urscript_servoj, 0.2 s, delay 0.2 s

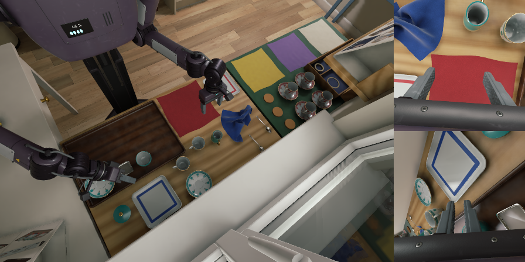R joints 1 46 -31 104 -33 -22 129, 462 -143 101, 47 47 -75, -52 -54 -67, 14. L joints -20 -10 15 123 14 -90 -32, 366 306 139, 21 0 -98, 1 -100 0, 77. Torso joints 856. Base. Camera 621 -41 886, -24 28 -93, 54 83 12
servoj([0.0115, 0.8094, -0.5440, 1.8218, -0.5760, -0.3916, 2.2442]) # right
rq_move(222) # right
servoj([-0.3435, -0.1666, 0.2601, 2.1538, 0.2520, -1.5738, -0.5543]) # left
rq_move(76) # left
set_torso([0.856])
set_base([0.000, 0.000, 0.0000])

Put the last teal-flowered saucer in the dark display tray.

servoj([0.3715, 0.5450, -0.6693, 1.4829, -0.8070, -0.3973, 2.1405]) # right
servoj([-0.3444, -0.1699, 0.2622, 2.1554, 0.2515, -1.5735, -0.5572]) # left
